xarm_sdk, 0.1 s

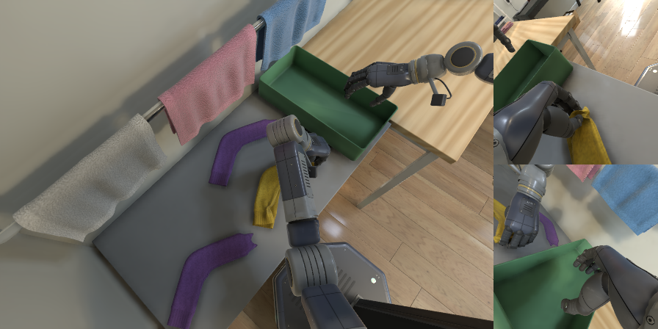R 408 -395 134, 23 12 -97, 85 45 26, 64, tips 15 7 124, 21 86 125, 4 86 125, -13 87 122, -27 89 109. L 403 -185 20, -3 10 -99, 44 90 8, 0, tips 16 -43 122, 21 -58 125, 4 -57 124, -13 -54 122, -28 -56 110. Camera 315 171 775, 28 -28 -92, -74 -67 -3
right.set_servo_cartesian([408.2, -394.7, 134.0, 165.0, -0.1, 118.1])
right.set_gripper_position(568)
right.move_thumb(14.6, 7.1, 124.3)
right.move_index(21.1, 86.4, 125.3)
right.move_middle(4.0, 86.0, 124.8)
right.move_ring(-12.6, 86.7, 121.8)
right.move_little(-27.4, 88.9, 109.2)
left.set_servo_cartesian([403.4, -185.3, 20.2, 175.5, -3.9, 154.4])
left.set_gripper_position(0)
left.move_thumb(16.1, -43.3, 121.8)
left.move_index(20.5, -57.9, 125.0)
left.move_middle(3.6, -57.4, 124.4)
left.move_ring(-12.5, -53.8, 121.8)
left.move_little(-27.9, -55.9, 109.6)

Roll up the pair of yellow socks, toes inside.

right.set_gripper_position(566)
right.move_thumb(14.6, 7.0, 124.3)
right.move_index(21.0, 86.1, 125.2)
right.move_middle(4.0, 85.3, 124.9)
right.move_ring(-12.6, 86.8, 121.8)
right.move_little(-27.3, 88.9, 109.2)
left.set_servo_cartesian([403.8, -183.8, 22.4, 182.3, -4.1, 153.9])
left.move_thumb(16.3, -51.6, 118.5)
left.move_index(20.7, -50.5, 122.6)
left.move_middle(3.8, -54.4, 123.2)
left.move_ring(-12.5, -53.3, 121.7)
left.move_little(-27.9, -54.9, 109.6)
